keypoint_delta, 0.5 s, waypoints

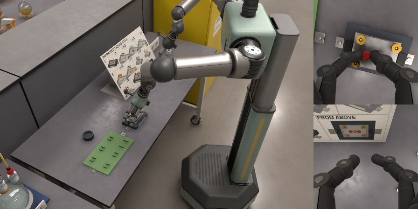R 33 1003 1585, -41 89 19, 42 0 91, 17, tips 0 -18 145, 23 103 129, 0 16 146, -23 102 130. L -122 1077 1111, -36 93 4, 31 8 95, 8, tips 0 15 145, 23 -90 139, 0 -11 146, -23 -89 139. Base. Camera 1146, 0 67 74, 100 0 0

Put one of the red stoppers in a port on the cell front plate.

R500500500498500496502500504t500500500i500500500m500500500r500500500 L500500500501500504498500496t500503500i500500500m500498500r500500500 B500500500
